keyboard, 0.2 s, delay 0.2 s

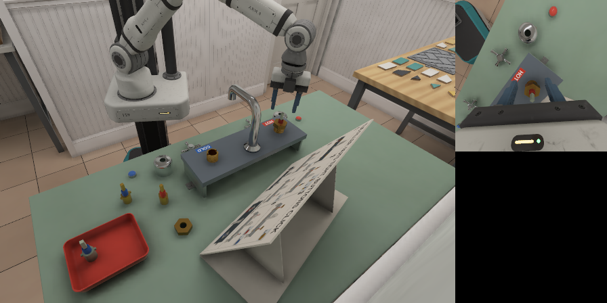R 207 450 706, 0 100 0, 97 0 -23, 58. Camera 1414, 3 68 73, 100 -5 0

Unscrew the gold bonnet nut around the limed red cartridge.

> a1 r3 s6 e2
